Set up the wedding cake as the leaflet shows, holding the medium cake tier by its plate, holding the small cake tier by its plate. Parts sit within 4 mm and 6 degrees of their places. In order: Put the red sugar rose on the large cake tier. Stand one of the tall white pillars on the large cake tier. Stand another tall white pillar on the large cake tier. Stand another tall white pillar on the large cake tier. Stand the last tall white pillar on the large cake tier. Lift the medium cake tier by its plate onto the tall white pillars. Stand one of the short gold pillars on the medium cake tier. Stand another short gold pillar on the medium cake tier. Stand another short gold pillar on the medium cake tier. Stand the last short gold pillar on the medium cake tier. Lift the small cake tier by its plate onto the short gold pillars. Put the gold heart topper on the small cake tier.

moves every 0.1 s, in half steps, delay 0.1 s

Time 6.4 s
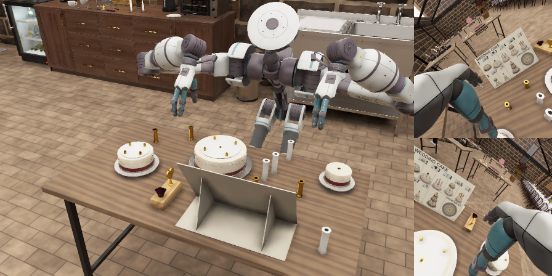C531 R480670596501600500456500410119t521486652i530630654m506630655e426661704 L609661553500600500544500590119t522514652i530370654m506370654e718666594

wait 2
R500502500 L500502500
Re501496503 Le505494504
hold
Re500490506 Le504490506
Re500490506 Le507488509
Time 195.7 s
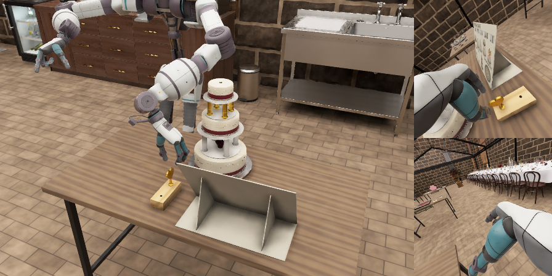C531 R310655677525569432406501466085t521486652i521629653m508554593e285621832 L464710556500600500410500543040t521472653i529412655m506411654e516617643

hold
L502502501
hold
hold
hold
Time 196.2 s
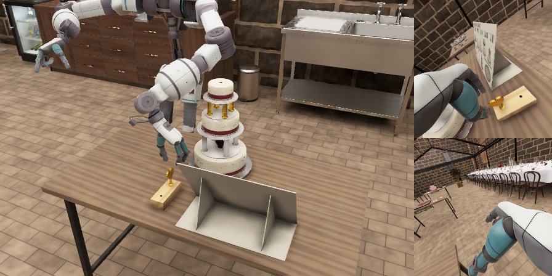C531 R310655677525569432406501466085t521486652i521629653m508554593e285621832 L464711556500600500410500543040t521472653i529412655m506411654e517617643

hold
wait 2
L493514486t500498500i500501500m500501500
L487532475500502500500t500495500i500505500m500505500
L484550472
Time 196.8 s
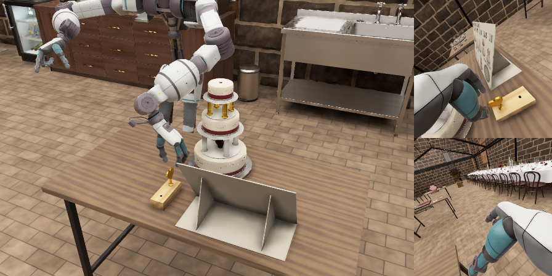C531 R310655677525569432406501466085t521486652i521629653m508554593e285621832 L463712554500600500410500543039t521472653i529412654m506412654e515618643

L487554475t500495500i500505500m500505500
L493550486t500496500i500505500m500505500
L500538496t500496500i500505500m500505500
L502522501t500496500i500505500m500505500
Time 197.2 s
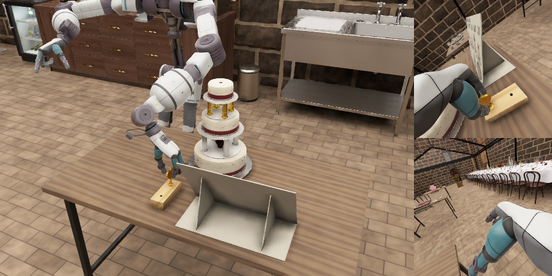C531 R310655676525569432406501466085t521486652i521629653m508554593e285621832 L461723550500600501410500544026t521466653i529419655m506419654e506625643

Lt500496500i500505500m500505500
Lt500496500i500505500m500505500
Lt500496500i500505500m500505500
Lt500495500i500505500m500505500
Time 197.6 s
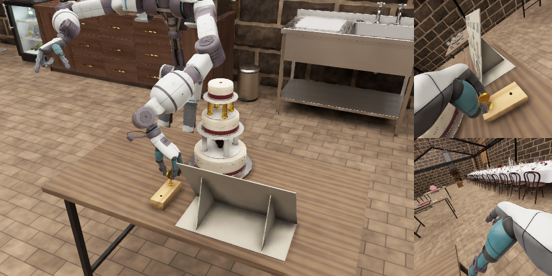C531 R310655677525569432406501466085t521486652i521629653m508554593e285621832 L461725550500600500410500544016t521461653i529425655m506425654e505626644

Lt500495500i500505500m500505500
Lt500495500i500505500m500505500
L500496500t500495500i500506500m500505500
L500480500t500495500i500506500m500505500
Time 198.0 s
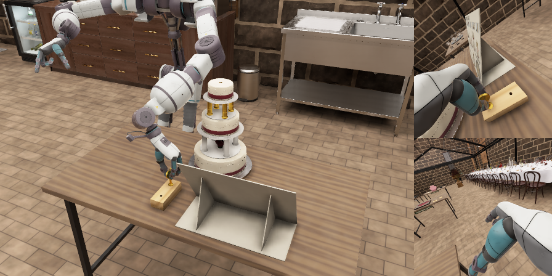C531 R310655677525569432406501466085t521486652i521629653m508554593e285621832 L461725550500600500410500544005t522456653i529431655m506430655e505626644

L500458500t500498499i500502499m500501499e515470495
L500428500t501493497i500504497m500501498e522454494
L500408500500502500500t501488496i500506497m500502498e528448494
L500396500500512500500t501488496i500507497e543444496
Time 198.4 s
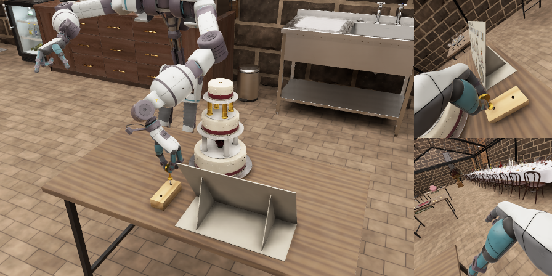C531 R310655677525569432406501466085t521486652i521629653m508554593e285621832 L461714550500600500410500544002t522455653i529432654m506432654e508621643

L501396503502524501500e556442502
L510398508502532501500i500508497m501504498e573440507
L518396514502536501500e585440514
L530406528502538501500e595446522
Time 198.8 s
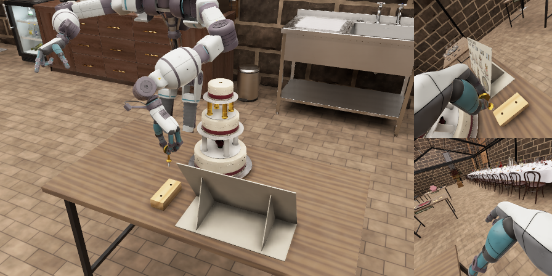C531 R310655677525569432406501466085t521486652i521629653m508554593e285621832 L462692551500600499419500559001t522454653i530432654m506431654e520609643

L536406532502538501500e600448531
L537404535502538501500e599452537
L538410538502538501500e596462540
L539410536502538501500e593466543
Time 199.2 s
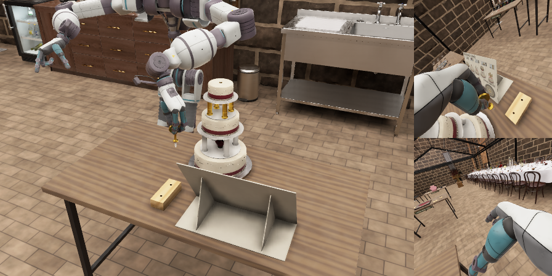C531 R310655677526569432406501466085t521486652i521629653m508554593e285620832 L469673558500600500439501579001t522454653i530433654m506431654e540598649

L538406533502538501500e588468548
L540408534502538501500e581472549
L539406536501538503500e578476552
L539408536502536501500e574482552
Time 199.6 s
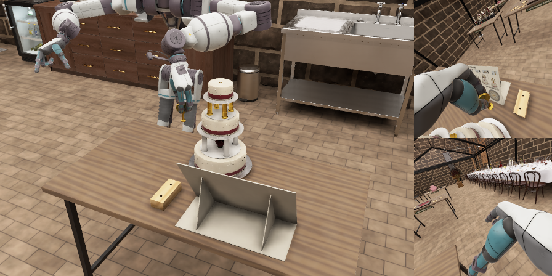C531 R310655677525569432406501466085t521486652i521629653m508554593e285621832 L477653565501600499462501593001t522454653i530433654m506431654e558591658

L537408535502538501500e567486552
L537410535502538501500e563488552
L538406533502538501500
L539408536502538501500
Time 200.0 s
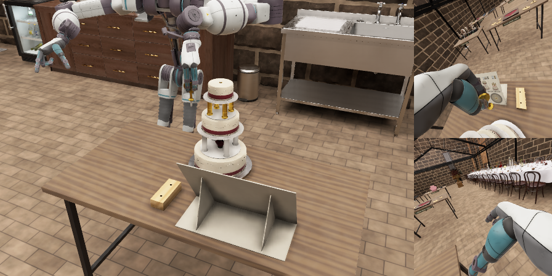C531 R310655677525569432406501466085t521486652i521629653m508554593e285621832 L484637572500600499485501599001t522454653i530433654m506431654e573588669

L541410537502538501500
L549420544502538501500
L556436552502538501500
L567464563502536501500
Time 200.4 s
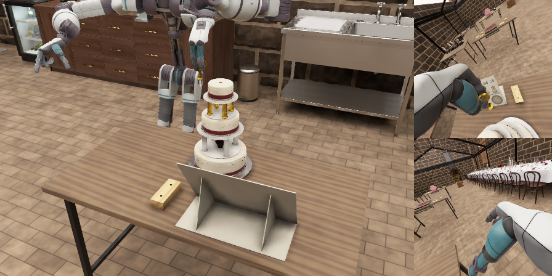C531 R310655677526569432406501466085t521486652i521629653m508554593e285621832 L495617581501600499516501599001t522454653i530433654m506431654e583588679

L576486568501534503500
L576504568501526503500
L568514561504514502500
L546526541504506500500
